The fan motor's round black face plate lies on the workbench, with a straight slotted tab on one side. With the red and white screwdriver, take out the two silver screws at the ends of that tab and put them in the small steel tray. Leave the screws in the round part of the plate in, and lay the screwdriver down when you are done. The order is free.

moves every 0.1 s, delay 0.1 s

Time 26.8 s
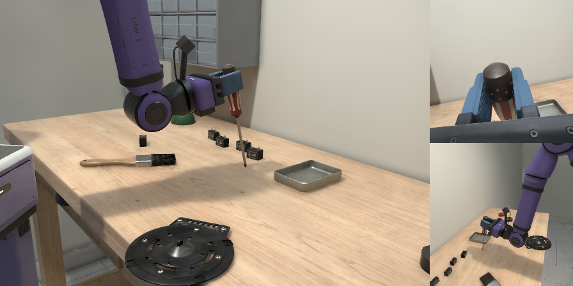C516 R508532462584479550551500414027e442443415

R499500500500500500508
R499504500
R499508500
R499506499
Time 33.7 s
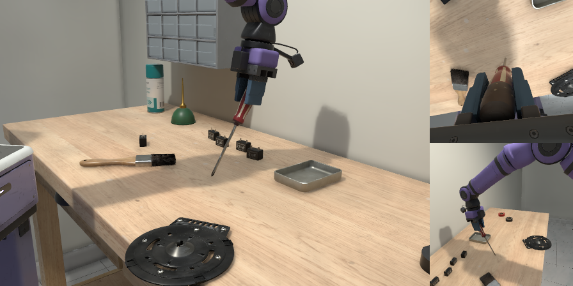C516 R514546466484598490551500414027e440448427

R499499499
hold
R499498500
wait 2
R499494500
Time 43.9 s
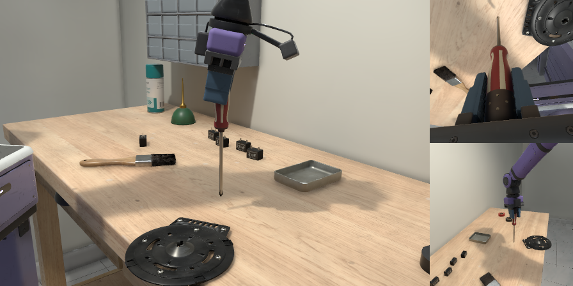C516 R495535409481598505476500403027e423422403

R488499457500520500500e494492487
R491502469500520500500
R494504481500518500500
R496502490500511500500
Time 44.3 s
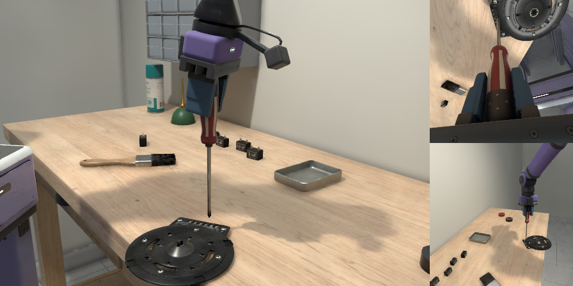C516 R492536398482598510452500412027e421420398

R498500497500504500500
hold
hold
hold
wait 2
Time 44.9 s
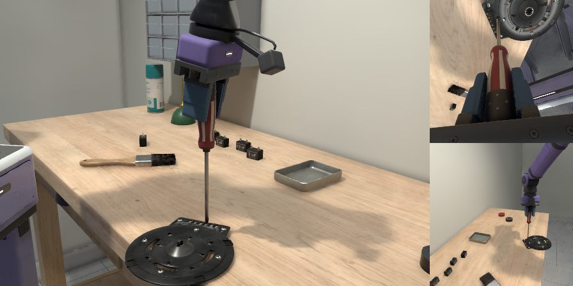C516 R492537397483598511449500414027e421420398

R499499502
hold
hold
hold
R502498502500519500500
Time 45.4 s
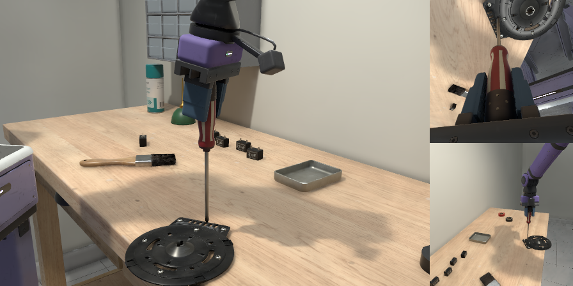C516 R492537398483598511449500414027e421420398

R505499505500537500500
R507500506500543500500
R507499505501544500500
R507499505501544499500
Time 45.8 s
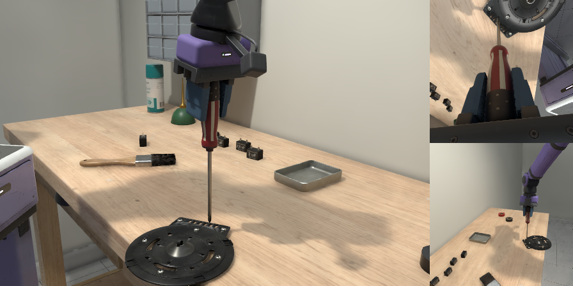C516 R495537400489598517413499450027e421420401

R507499504501544499500e495501514
R508499504500544499500
R508499504500544500500
R507499503500544500500
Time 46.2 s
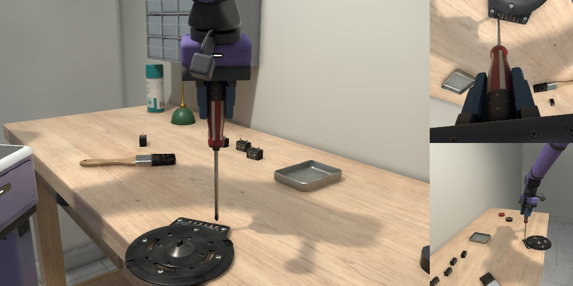C516 R499537402504598520403500522027e418421408

R506499502501541499500
R503499501500525499500
R500499500500508500500
R499499500500501500500
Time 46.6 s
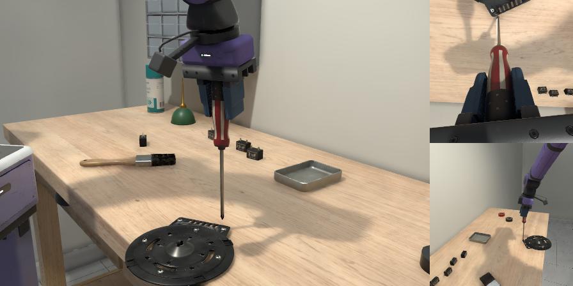C516 R501537402512598516419500558027e417421412

hold
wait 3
R499499499
hold
hold
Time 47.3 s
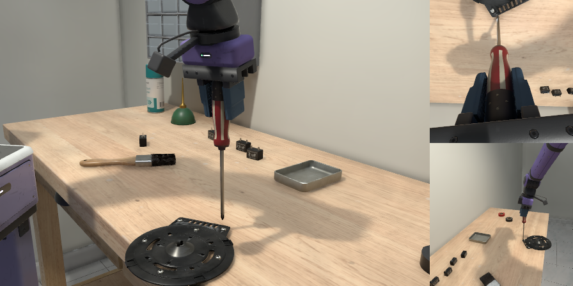C516 R501537402512598516419500558027e417421412

hold
R499499494
R500500490499500500500
R500502492
R500503498
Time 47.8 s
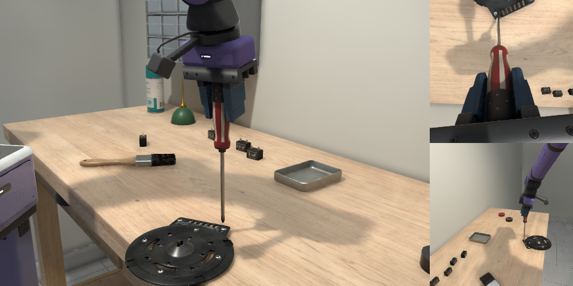C516 R501538399512598516418500558027e418422411

R499502499
R499502500
R499503500
R499503500
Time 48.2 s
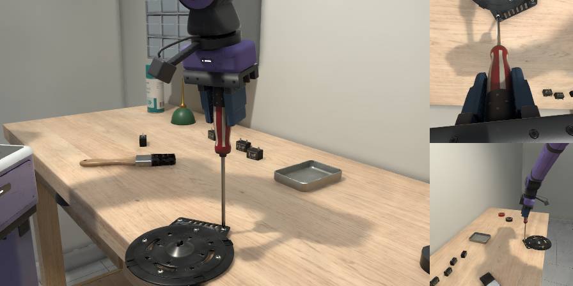C516 R502539399512598516419500558027e419423412

hold
hold
R499503501500490500500
R499504501500482500500
